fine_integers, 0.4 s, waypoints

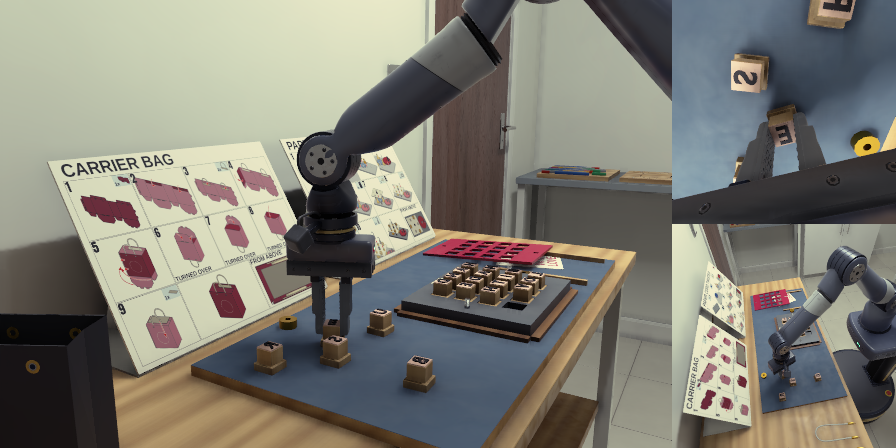R 571 162 43, 0 0 -100, 92 39 0, 22. Base. Camera 154 784 337, 54 -82 -20, -84 -55 -1
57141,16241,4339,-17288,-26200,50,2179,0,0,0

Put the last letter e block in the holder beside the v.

54805,13550,8677,-20545,-23728,83,0,-13,4,3
